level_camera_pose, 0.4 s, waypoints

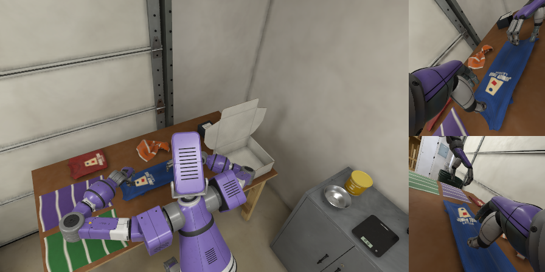R -106 1284 955, -44 89 -10, -89 -43 12, 50, tips 15 14 124, 21 79 125, 4 79 126, -13 80 122. L -341 1228 838, 0 100 10, -6 10 -99, 50, tips 15 -14 124, 21 -79 125, 4 -79 125, -13 -80 122. Base. Camera 1390, 5 70 71, 100 -8 0
R474821489456589490411457512050t500500500i500500500m500500500r500500500 L415807459500600510494510401050t500500500i500500500m500500500r500500500 B500500500

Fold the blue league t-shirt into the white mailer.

R459823481481597487408478469050i500499500m500499500 L415807460500599510494510401050
